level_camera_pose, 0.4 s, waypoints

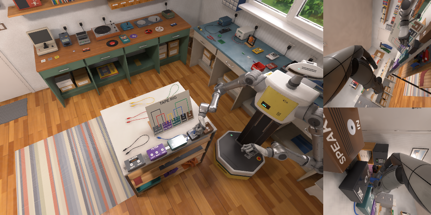R 262 1340 755, -70 59 -41, 44 -9 -89, 0, tips 18 41 122, 19 60 124, 7 49 68, -11 47 60. L 572 1227 514, -78 60 -19, 61 63 -49, 14, tips 16 -29 122, 18 -72 124, 7 -47 80, -11 -44 71. Base. Camera 1408, -1 79 61, 100 2 0
R565835439430559459544491411000t500500500i500500500m500500500r500500500 L643807379422560481561563451014t500500500i500500500m500500500r500500500 B500500500

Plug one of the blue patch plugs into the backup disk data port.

R565835439430559459545492411000t496511495i502490495 L643807379422560480561563451014i500501500m500499501
